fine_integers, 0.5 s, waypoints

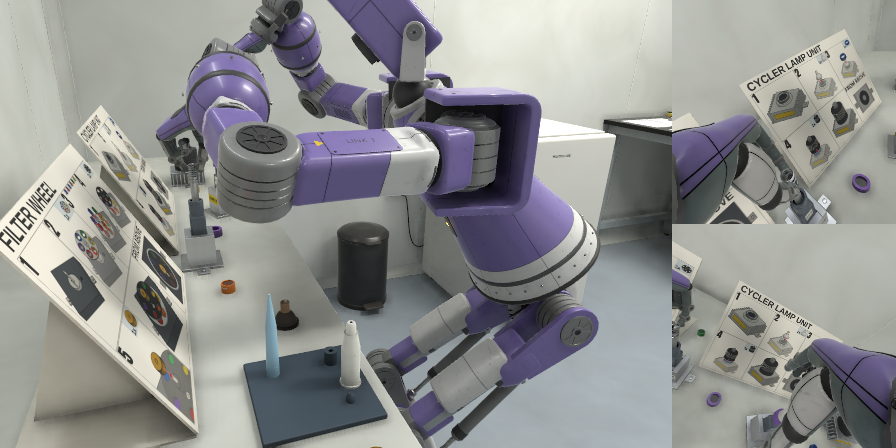R 454 -268 304, 0 0 -100, 100 0 0, 96, tips 15 -12 123, 21 106 124, 4 106 125, -13 107 122. L 527 -37 201, -6 -29 -96, -98 18 0, 5, tips 16 -33 124, 15 -61 125, 7 -44 63, -10 -43 56. Base. Camera 335 871 423, -8 -93 -36, -100 9 0
45395,-26829,30361,22206,22213,7,9600,1493,-1202,12307,2112,10564,12424,394,10632,12533,-1255,10667,12163,52697,-3681,20093,18590,-22242,2736,518,1554,-3261,12384,1547,-6115,12492,692,-4441,6301,-978,-4256,5620,0,0,0

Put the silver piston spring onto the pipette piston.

45395,-26827,30360,22206,22214,6,9600,1492,-1200,12307,2113,10562,12425,393,10631,12533,-1256,10666,12164,52705,-3625,18895,18591,-22240,2735,0,1673,-4182,12146,1673,-5118,12188,690,-4443,6292,-976,-4259,5612,-14,-13,1
